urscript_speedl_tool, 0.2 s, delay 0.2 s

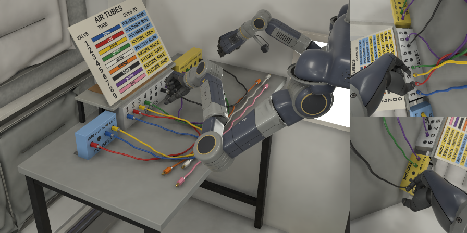R 205 821 1876, -14 68 72, -88 25 -40, 9, tips 15 29 125, 16 64 126, 6 43 74, -10 40 66, -21 39 59. L -37 821 1480, -71 70 0, -1 -1 -100, 10, tips 15 -29 124, 15 -65 125, 6 -43 74, -10 -40 66, -22 -39 59. Base. Camera 933, -1 52 86, 100 1 0

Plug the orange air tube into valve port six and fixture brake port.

speedl(in_tool([0.068, -0.073, -0.037, 0.49, 0.09, 0.56]), a=5) # right
rq_move(230) # right
set_thumb([0.000, 0.000, 0.000]) # right
set_index([0.000, 0.000, 0.000]) # right
set_middle([0.000, 0.000, 0.000]) # right
set_ring([0.000, 0.000, 0.000]) # right
set_little([0.000, 0.000, 0.000]) # right
speedl(in_tool([-0.008, 0.192, 0.023, -0.48, -0.06, -0.42]), a=5) # left
rq_move(228) # left
set_thumb([0.000, 0.000, 0.000]) # left
set_index([0.000, 0.000, 0.000]) # left
set_middle([0.000, 0.000, 0.000]) # left
set_ring([0.000, 0.000, 0.000]) # left
set_little([0.000, 0.000, 0.000]) # left
set_base([0.000, 0.000, 0.00])
